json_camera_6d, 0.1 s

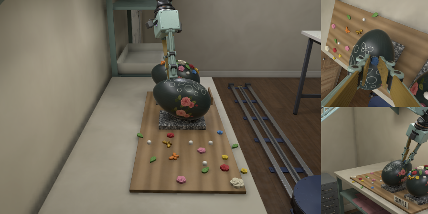R 46 -137 1162, 11 99 -3, -22 5 97, 25. Base. Camera 1446, -1 -90 -43
{"arm": {"position": [0.046, -0.137, 1.162], "rotation": [-0.970, 0.103, -0.222, -0.218, 0.052, 0.975], "gripper": 0.025}, "base": [0.000, 0.000, 0.000]}

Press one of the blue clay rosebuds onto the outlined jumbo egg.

{"arm": {"position": [0.046, -0.135, 1.163], "rotation": [-0.969, 0.106, -0.222, -0.219, 0.044, 0.975], "gripper": 0.023}, "base": [0.000, 0.000, 0.000]}
